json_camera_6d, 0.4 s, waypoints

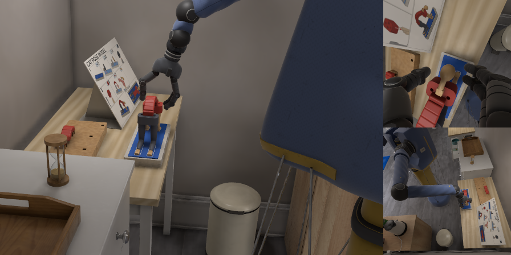R -141 -108 1815, -37 84 40, 92 26 29, 75, tips 0 -50 177, 15 48 178, -15 48 178. Base. Camera 801, 6 -91 -41
{"arm": {"position": [-0.141, -0.108, 1.815], "rotation": [-0.142, -0.475, 0.868, 0.918, 0.265, 0.295], "gripper": 0.075, "thumb": [0.000, -0.050, 0.177], "index": [0.015, 0.048, 0.178], "middle": [-0.015, 0.048, 0.178]}, "base": [0.000, 0.000, 0.000]}

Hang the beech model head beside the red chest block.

{"arm": {"position": [-0.140, -0.115, 1.812], "rotation": [-0.142, -0.475, 0.868, 0.918, 0.265, 0.295], "gripper": 0.079, "thumb": [0.000, -0.051, 0.177], "index": [0.015, 0.050, 0.178], "middle": [-0.015, 0.050, 0.178]}, "base": [0.000, 0.000, 0.000]}
